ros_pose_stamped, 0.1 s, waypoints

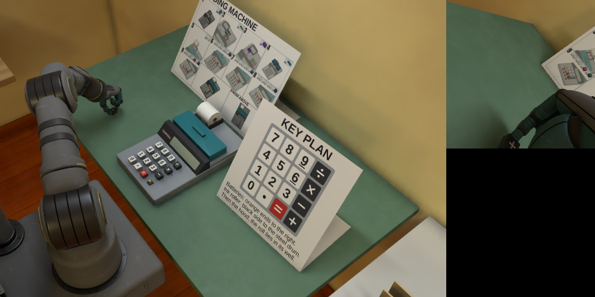R 374 498 33, 0 0 -100, 97 22 0, 6, tips 13 25 104, 14 51 105, 5 37 55. Base. Camera -51 -571 1101, 41 52 -75, 79 -61 1
pose: {position: {x: 0.3737, y: 0.4979, z: 0.0331}, orientation: {x: -0.623, y: -0.782, z: 0.001, w: 0.000}}
gripper: {position: 0.0063}
thumb: {thumb_x: 0.0130, thumb_y: 0.0248, thumb_z: 0.1039}
index: {index_x: 0.0136, index_y: 0.0505, index_z: 0.1053}
middle: {middle_x: 0.0055, middle_y: 0.0369, middle_z: 0.0554}
base: {forward: 0.0000, left: 0.0000, turn_left: 0.000}

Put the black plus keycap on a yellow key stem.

pose: {position: {x: 0.3607, y: 0.3351, z: 0.0903}, orientation: {x: -0.238, y: -0.971, z: 0.001, w: 0.002}}
gripper: {position: 0.0000}
thumb: {thumb_x: 0.0138, thumb_y: 0.0344, thumb_z: 0.1018}
index: {index_x: 0.0142, index_y: 0.0411, index_z: 0.1020}
middle: {middle_x: 0.0055, middle_y: 0.0374, middle_z: 0.0529}
base: {forward: 0.0002, left: -0.0001, turn_left: 0.000}
